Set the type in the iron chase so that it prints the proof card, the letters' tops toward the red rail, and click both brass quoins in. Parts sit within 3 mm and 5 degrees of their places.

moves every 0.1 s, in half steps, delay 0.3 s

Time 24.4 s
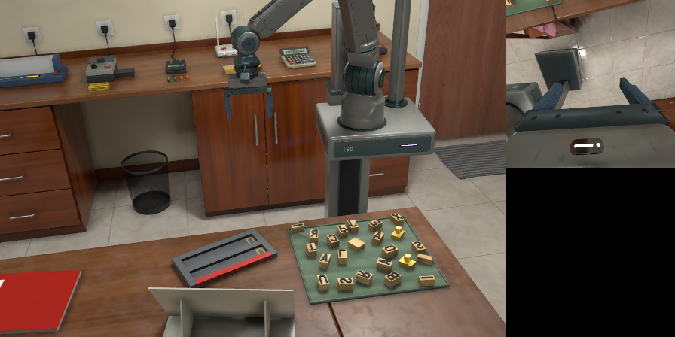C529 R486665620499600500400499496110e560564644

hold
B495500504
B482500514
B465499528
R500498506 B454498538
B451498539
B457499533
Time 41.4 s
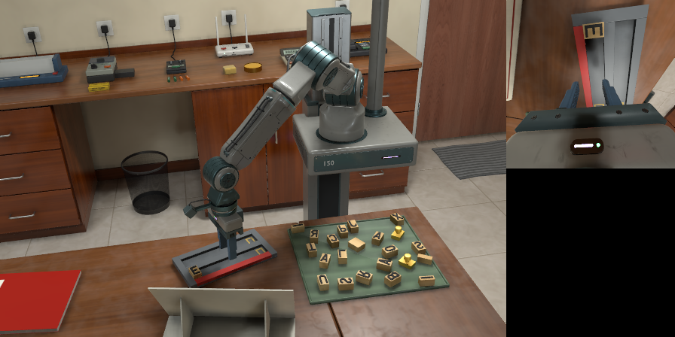C529 R476719530500600499454500589044e536604570

R620500543500502500500
R618500545
R618500545501504499500
R617500543
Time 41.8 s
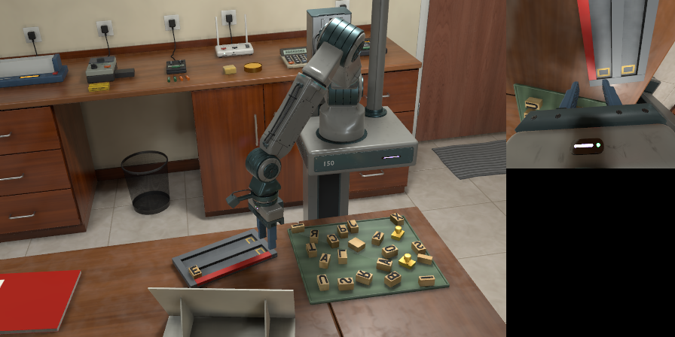C529 R502719539500600500456500590044e551593575

R617500543
R618500545500502500500
R618500545e570478533
R617500543501504499500e571482535
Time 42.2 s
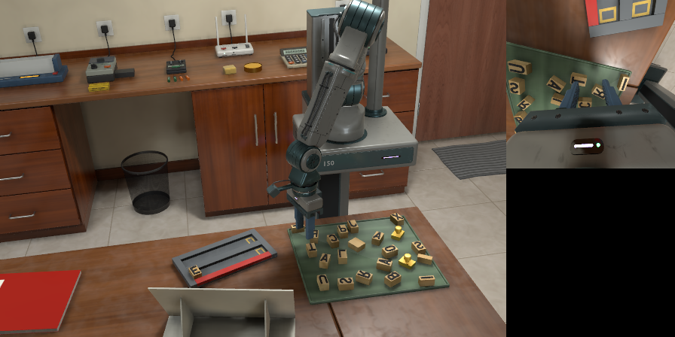C529 R527719549500600500458500591044e564585582

R617502543e566484538
R617502543e563486541
R618500545501502501500e566488543
R613500542501504501500e564492542
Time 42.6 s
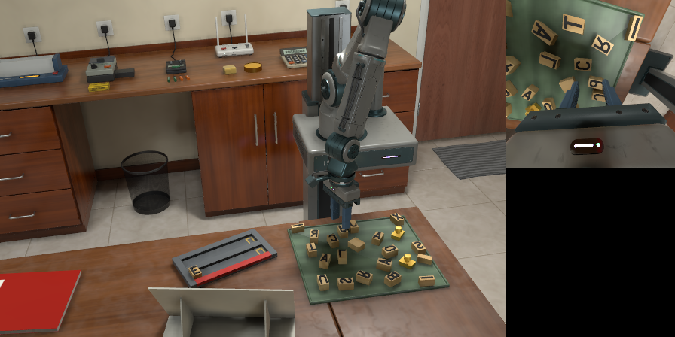C529 R553719558500600500460500592044e578581590

R603504539e560498538
R587508532e551502530
R565514524e538508515
R542516516e521510503
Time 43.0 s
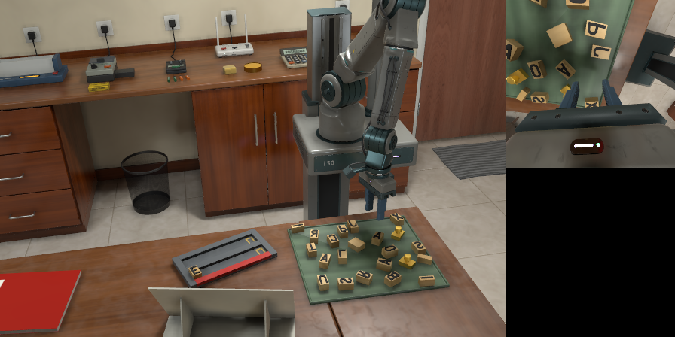C529 R577720567499600500462500592044e592579599

R519510506e508506500
R504502501
hold
hold
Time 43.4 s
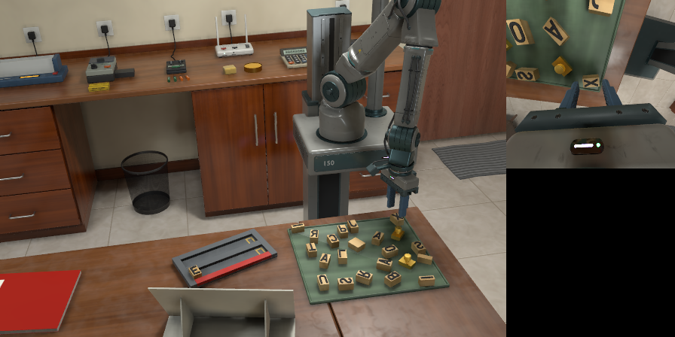C529 R590722571499600500462500592044e598581601

R500508500
R500518503
R500526500
R499528499
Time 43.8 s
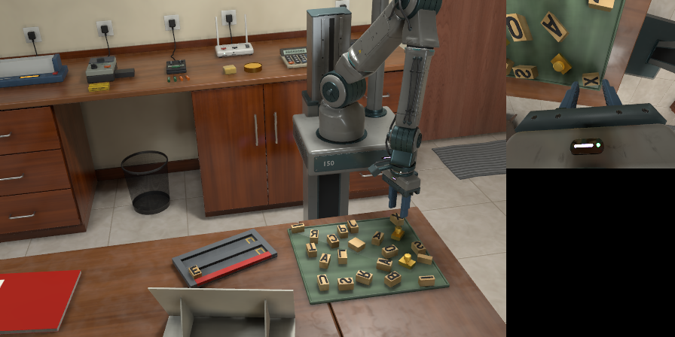C529 R590723571500600500462500592044e598581600

R500520500
R500512500
R500506500
R500504500
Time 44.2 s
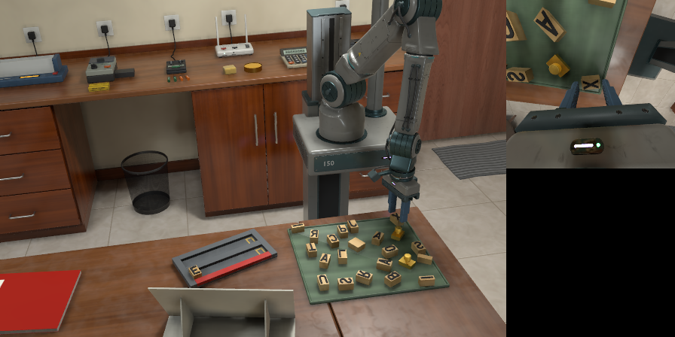C529 R590728571500600500462500592044e596584594

hold
hold
R500500500500502500483
hold
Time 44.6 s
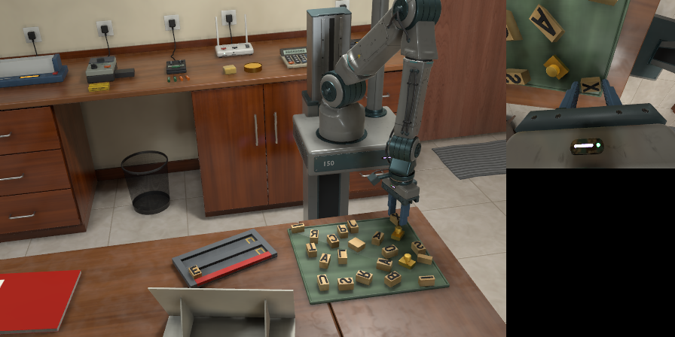C529 R590729571500600500462500592044e595585593

hold
hold
hold
hold
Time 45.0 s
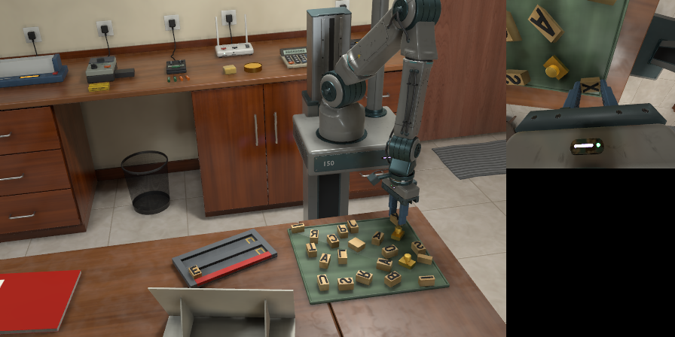C529 R590729571500600500463500593035e596585593

R497470500
R490440496
R454436485500498500500
R409452469500498500500
R382474458
R376490455500498500500
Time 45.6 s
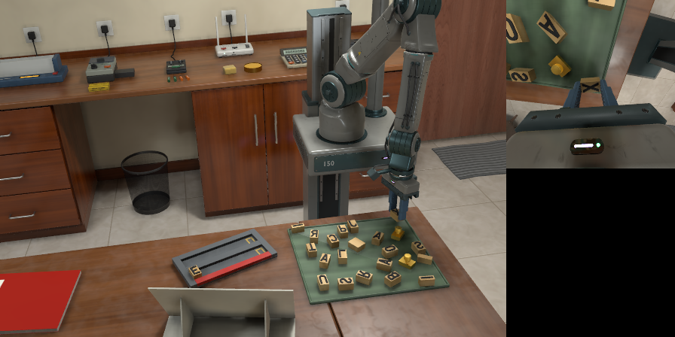C529 R588721571500600500462500593035e596579601

R376500455500496500500e439512451
R373500453500496500500e441518452
R373500453e437520454
R374500454499498501500
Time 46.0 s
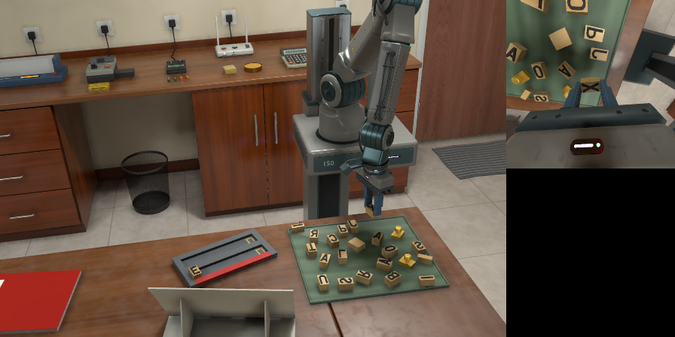C529 R563716562500600500461500592035e581578594

R374500454499496501500
R374500454
R373498453500496500500
R374498454
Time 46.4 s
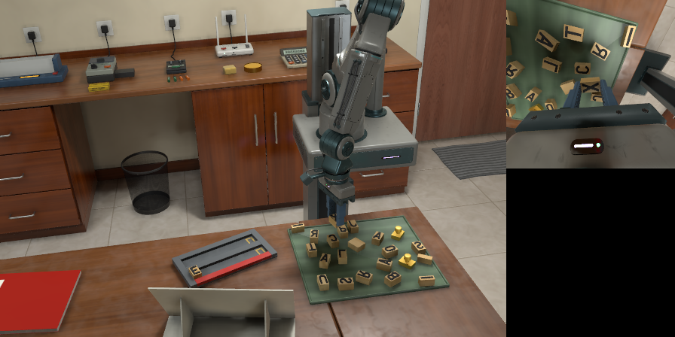C529 R536716553500600500459500591035e567583585

R374500454499498501500
R374500454499498501500
R373500456499496501500e433552467
R372498454499496501500
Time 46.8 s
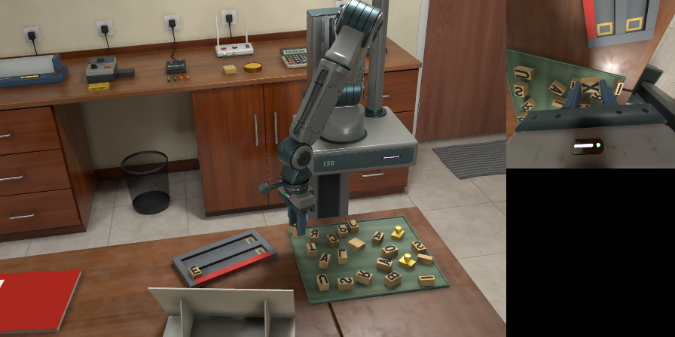C529 R509716543501600501456500590035e553591577

R373498453
R376500455499498501500
R385506458499496501500
R399510463
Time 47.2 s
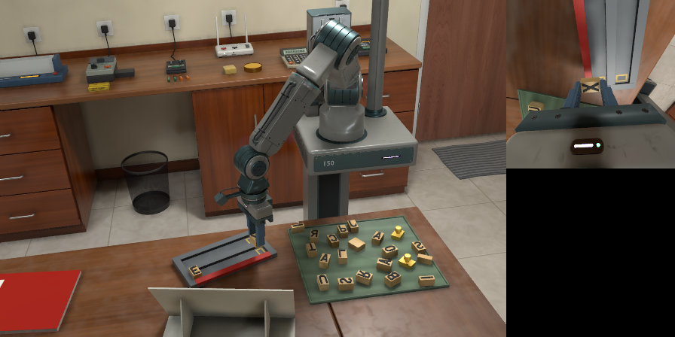C529 R482716534500600501454500589035e537603570

R423520471
R449526481
R477520490
R493506496
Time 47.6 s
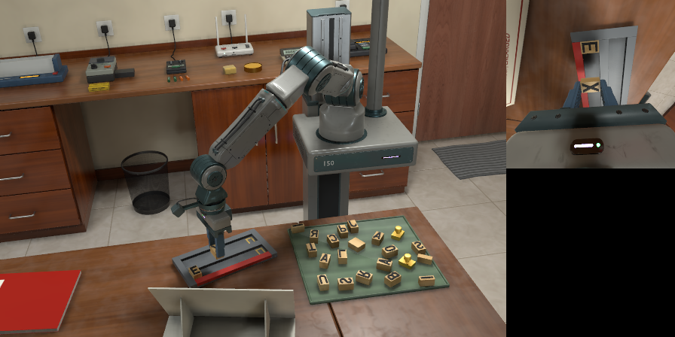C529 R458718526500600501452500588035e522618568

hold
hold
R500508500
R500516500
